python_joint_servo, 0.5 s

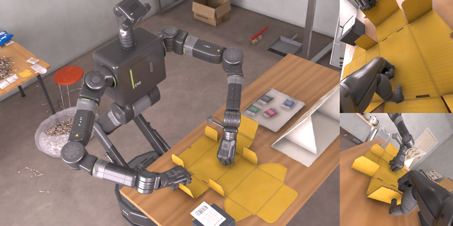R joints 59 54 -69 83 129 -52 -77, 494 -190 57, 7 37 -93, 18 91 38, 12, tips 15 16 107, 20 42 63, 6 43 74, -10 40 66, -21 39 60. L joints 83 22 -103 76 92 -51 -22, 514 54 -8, -5 26 -96, -27 93 27, 12, tips 16 -16 107, 21 -42 63, 7 -43 74, -10 -40 66, -21 -39 60. Torso joints 265. Base. Camera 1311 -856 1381, -59 46 -66, 69 71 -11
right.servo_j([1.038, 0.944, -1.202, 1.456, 2.258, -0.916, -1.345])
right.gripper.move(0.012)
right.move_thumb(0.015, 0.016, 0.107)
right.move_index(0.020, 0.042, 0.063)
right.move_middle(0.006, 0.043, 0.074)
right.move_ring(-0.010, 0.040, 0.066)
right.move_little(-0.021, 0.039, 0.060)
left.servo_j([1.457, 0.390, -1.795, 1.326, 1.602, -0.889, -0.389])
left.gripper.move(0.012)
left.move_thumb(0.016, -0.016, 0.107)
left.move_index(0.021, -0.042, 0.063)
left.move_middle(0.007, -0.043, 0.074)
left.move_ring(-0.010, -0.040, 0.066)
left.move_little(-0.021, -0.039, 0.060)
torso.move(0.265)
base.move(0.000, 0.000, 0.000)

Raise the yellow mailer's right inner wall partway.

right.servo_j([1.331, 0.849, -1.394, 1.602, 1.896, -0.946, -0.815])
right.gripper.move(0.000)
right.move_thumb(0.017, 0.017, 0.106)
right.move_index(0.021, 0.042, 0.064)
right.move_ring(-0.010, 0.040, 0.067)
right.move_little(-0.021, 0.039, 0.059)
left.servo_j([1.428, 0.388, -1.798, 1.307, 1.610, -0.870, -0.415])
left.gripper.move(0.011)
left.move_thumb(0.016, -0.017, 0.107)
left.move_index(0.021, -0.041, 0.064)
left.move_middle(0.006, -0.043, 0.075)
left.move_ring(-0.011, -0.040, 0.066)
left.move_little(-0.021, -0.039, 0.059)
